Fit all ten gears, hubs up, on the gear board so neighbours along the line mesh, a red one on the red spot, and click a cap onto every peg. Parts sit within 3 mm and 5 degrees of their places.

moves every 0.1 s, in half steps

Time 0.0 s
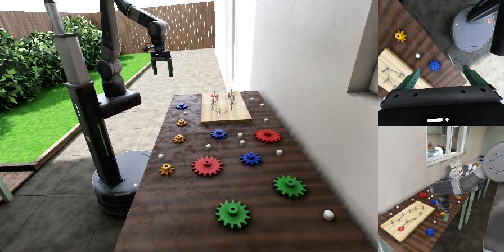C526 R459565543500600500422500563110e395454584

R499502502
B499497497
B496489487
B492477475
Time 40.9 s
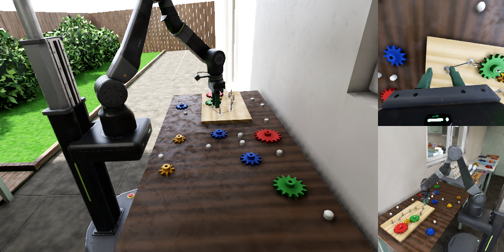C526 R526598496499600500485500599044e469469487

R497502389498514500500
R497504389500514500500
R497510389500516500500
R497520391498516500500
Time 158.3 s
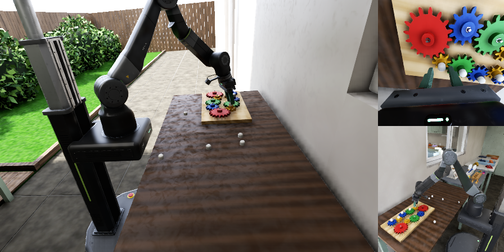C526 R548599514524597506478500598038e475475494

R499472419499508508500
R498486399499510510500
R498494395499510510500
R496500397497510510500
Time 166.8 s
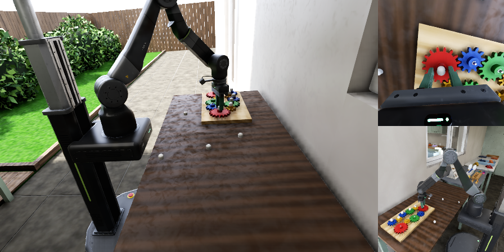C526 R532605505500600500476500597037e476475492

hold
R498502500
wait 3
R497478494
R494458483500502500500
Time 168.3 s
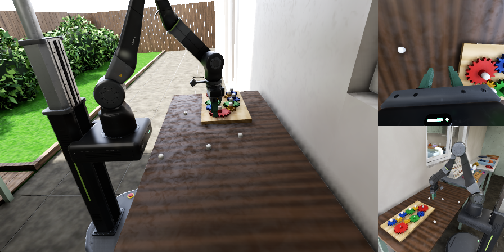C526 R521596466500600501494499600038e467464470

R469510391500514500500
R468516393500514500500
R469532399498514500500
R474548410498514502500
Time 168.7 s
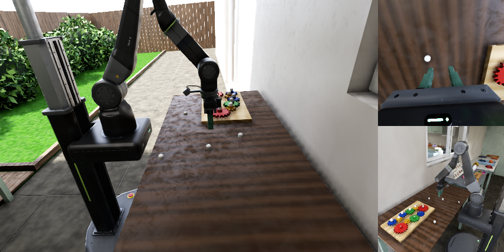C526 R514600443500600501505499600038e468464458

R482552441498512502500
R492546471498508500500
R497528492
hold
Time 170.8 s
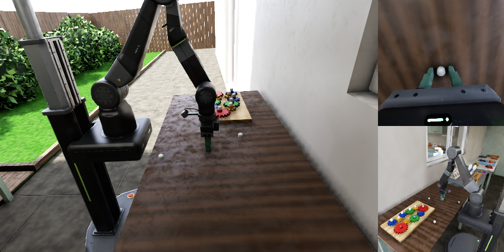C526 R511618434500600500511500599038e483474453

hold
hold
hold
hold
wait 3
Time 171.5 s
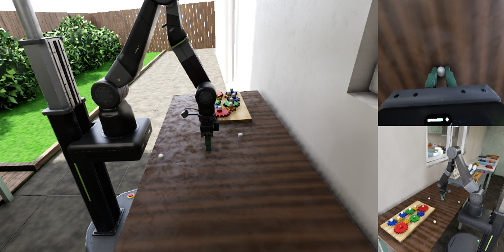C526 R511618434500600500511500599020e483474452

R498478502
R499452506500496500500
R503430525500490500500
R505422549500488500500
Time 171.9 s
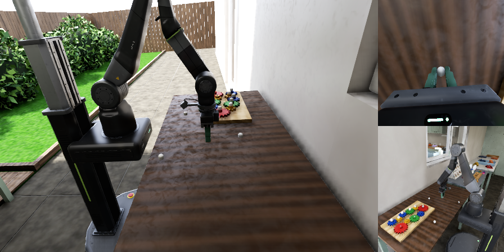C526 R511609436500600500508500600020e475468454

R510432576500486500500
R511452594500486500500
R514472605500484500500
R513486609502484500500
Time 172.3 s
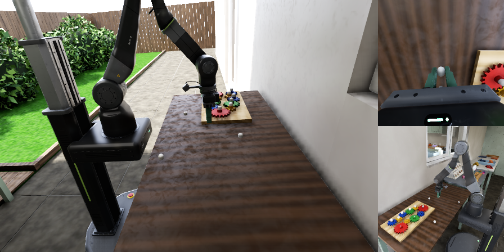C526 R515597458500600499495501600020e465462465

R513496609502486500500
R515500609502486500500
R513502611502484500500
R513502611502484500500
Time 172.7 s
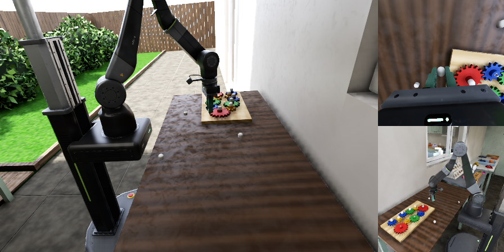C526 R518596481500600500484500599020e464463476

R513502611502486500500
R515504609502486500500
R515504609502486500500
R513502609502486500500
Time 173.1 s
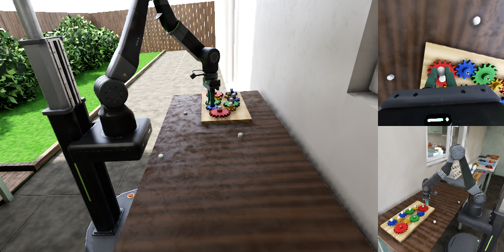C526 R521596505499600500474500597020e465467488

R513506609502484500500
R512512603500486500500
R510522574500490498500
R505528539502492498500
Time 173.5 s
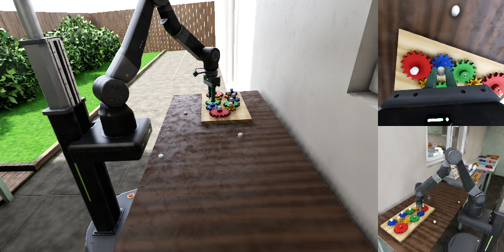C526 R524599524500600499465501594020e467472499

R500520512
hold
hold
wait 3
R499500496
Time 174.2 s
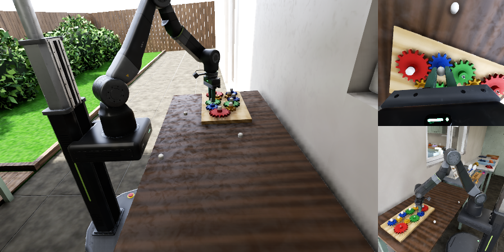C526 R524601525500600500464500593020e468474501

hold
hold
hold
R498510498
R498518498
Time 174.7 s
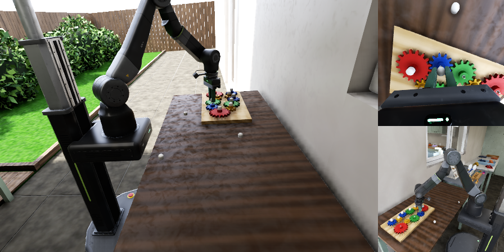C526 R524601525500600500464500593020e468474501

R498522498
R498520500
R498520500
R498520498
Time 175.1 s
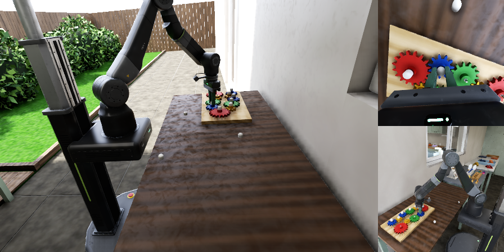C526 R524605525500600500464500593020e470476503

hold
hold
R498508498
R498498498
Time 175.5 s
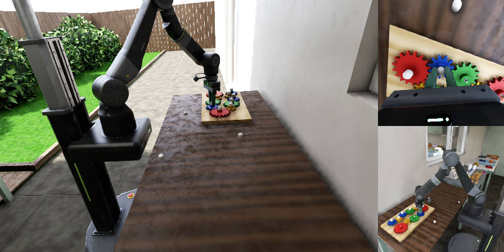C526 R524605525500600500464500593020e470476503

R498496498
hold
hold
R498496500500500500518
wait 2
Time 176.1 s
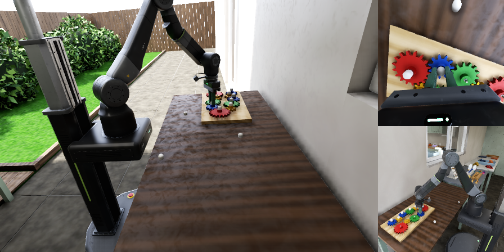C526 R524605525499600500464500593020e470476502

hold
R498500498
hold
hold
hold
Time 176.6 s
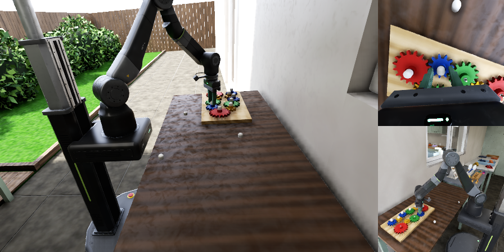C526 R524604525500600500464500593038e470476502

R499480494500502500500
R498458482500504500500
R494456439500514502500
R490470396499522504500
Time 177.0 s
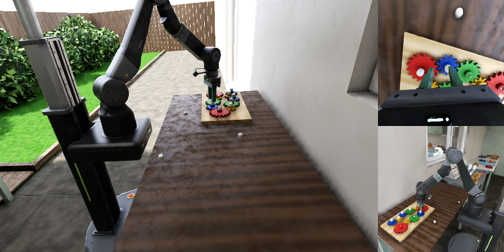C526 R523597516498600500471500596038e467471497

R489484373499526504500
R485494371499526506500
R479500370497526506500
R473502371497524506500
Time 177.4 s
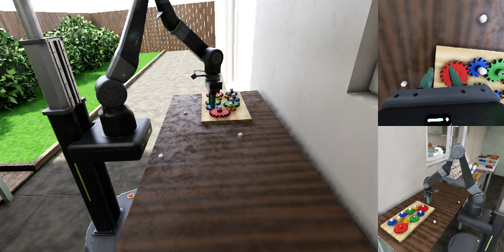C526 R520595489495600500490499599038e466466483

R463502374499524504500
R454502377499526504500
R444500379497526504500
R435500386497526506500
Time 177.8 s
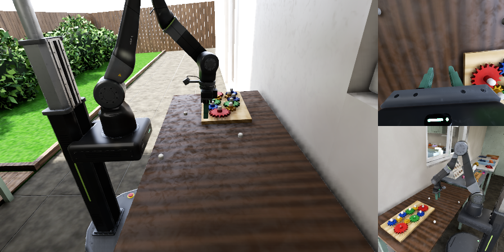C526 R510595463492600501509499600038e464462470

R424502393499526506500
R415502400499526504500
R408502407499524504500
R401504414499524506500
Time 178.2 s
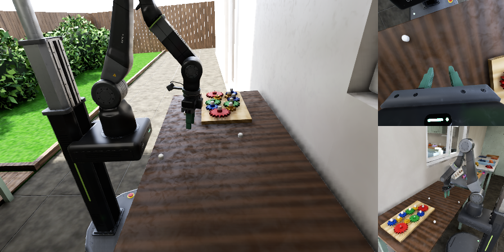C526 R491595442489599504528499596038e457458458

R396510419499526506500
R393518425499526506500
R396534431501526506500
R407550441501524504500
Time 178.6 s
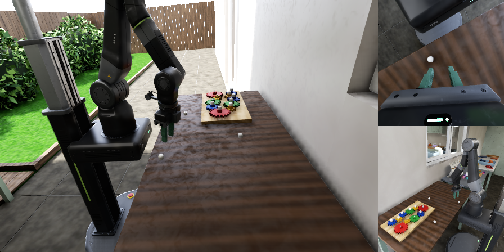C526 R469600426486599508546499589038e453457448

R439554461499518504500
R470546482499512504500
R491528495
R498512500
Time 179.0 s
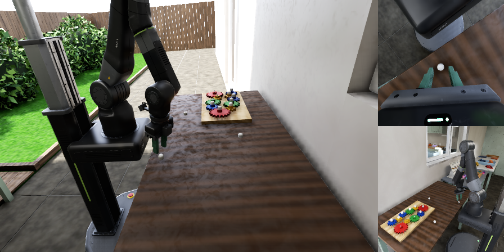C526 R463608422485598510552500585038e461462439

hold
hold
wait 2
R500502502
R499504504
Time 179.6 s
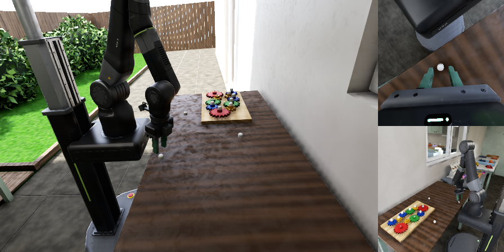C526 R463608422485598509552500585038e462462439

hold
hold
hold
R496528499
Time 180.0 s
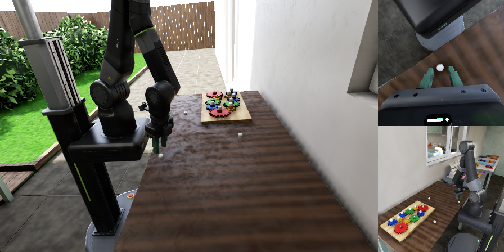C526 R463609423485598509552500585038e462463439

R494552497
R496550497
R498530500
hold
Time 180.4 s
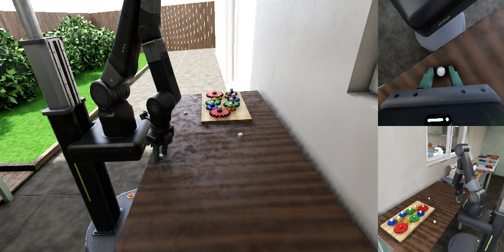C526 R462617422485598509552500585038e472470434

hold
R500502500
R500502500500500500462
hold
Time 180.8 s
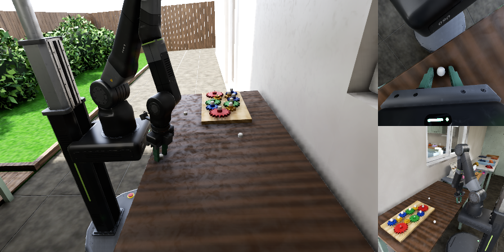C526 R463617422485598509552500585038e473470434

hold
hold
hold
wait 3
R500480502
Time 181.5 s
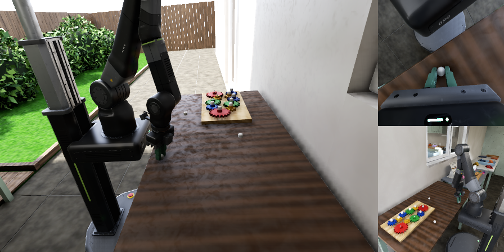C526 R463617422485598510552500585020e473470434

R503454505500496500500
R524428519500488500500
R547418537500482500500
R571430554500478500500
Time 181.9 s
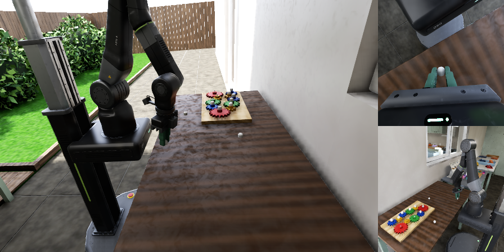C526 R470601427484598507544500590020e458459445

R588452567500478500500
R597474576502478500500
R598488580502478500500
R598498584502478500500
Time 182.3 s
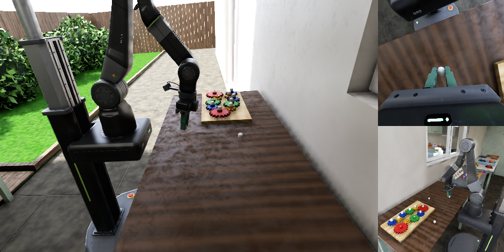C526 R490595443483598504528501596020e457458456

R593502589502478498500
R586504595502478498500
R579504598502478500500
R575504603500478500500
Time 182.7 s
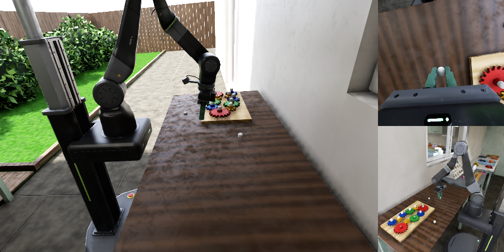C526 R509595463482598502512500599020e465462467

R568504608500480498500
R557504615502480498500
R546504617502478500500
R538504620502478500500
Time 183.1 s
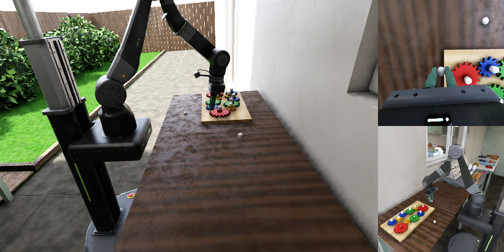C526 R521595488482598499496501600020e471468480

R532504623502478500500
R523502624502478500500
R515502625502478500500
R509504624502478500500
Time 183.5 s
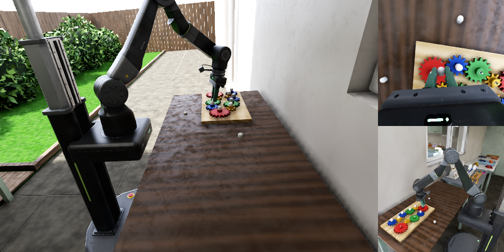C526 R525595515482598496480500598020e473474494

R507504624500478500500
R503506624500480500500
R500512617502480498500
R499522583502484498500
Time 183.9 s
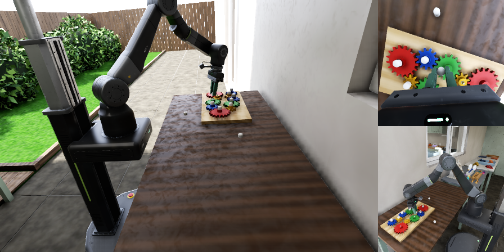C526 R527597538483598493467501594020e473481508

R498528542502490500500
R500520514
hold
hold
hold
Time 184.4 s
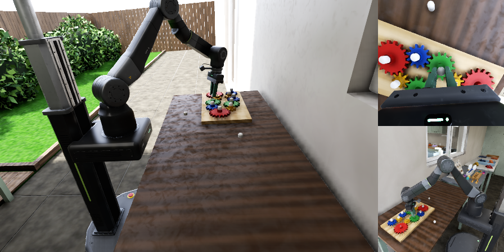C526 R527600544483598494463500593020e474485512

hold
hold
R497500495
hold
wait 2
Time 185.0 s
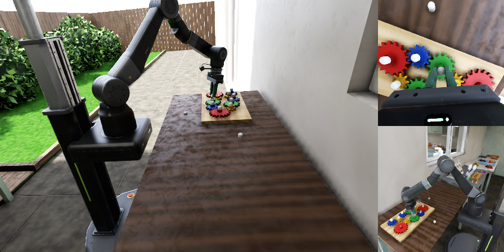C526 R526600544483598493463500593020e474485512

R498508498
R498518498
R498522498
R498522498
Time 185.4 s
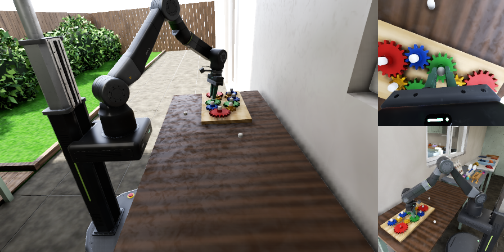C526 R526604543483598493463500593020e475486513

R498520498
R498520498
hold
hold
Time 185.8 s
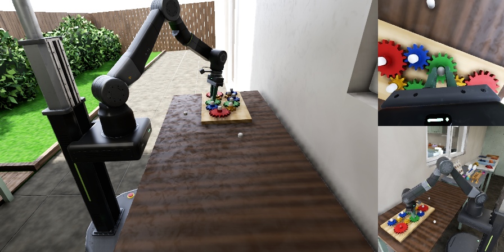C526 R526604543483598494463500593020e475487514

R498508498
R498500498
R498498498
R498496498
hold
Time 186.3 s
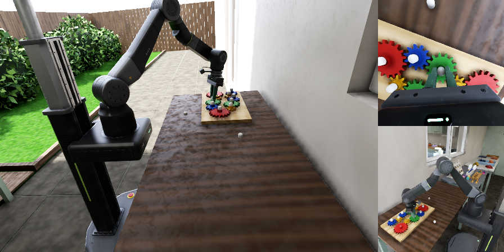C526 R526604543483598494463500593020e475487513

hold
R498496498500500500518
hold
hold
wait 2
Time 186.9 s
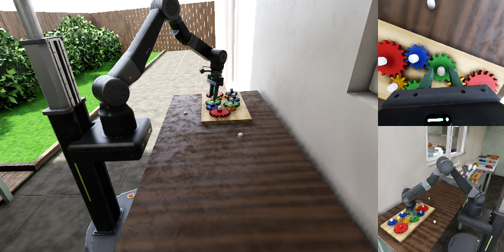C526 R526604543483598494463500593038e475486513

hold
hold
R498502500
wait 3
R499480494500500498500
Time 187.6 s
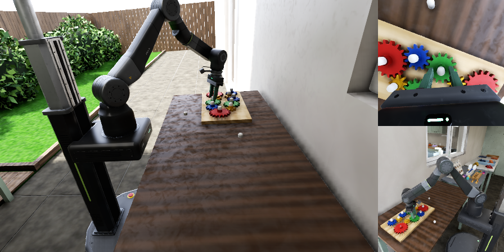C526 R526604544483598493463500593038e475487513

R502460484500502498500
R511458451503506496500
R520472416503508496500
R524486396501510496500
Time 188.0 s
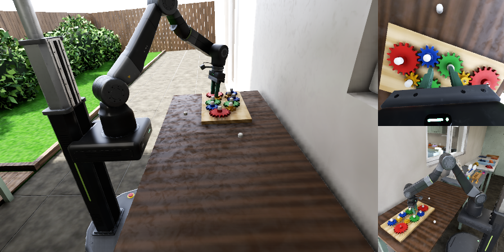C526 R529596534485599495466499594038e473480506

R525496394501510494500
R524500396501510494500
R523500394501510494500
R525500394501510494500
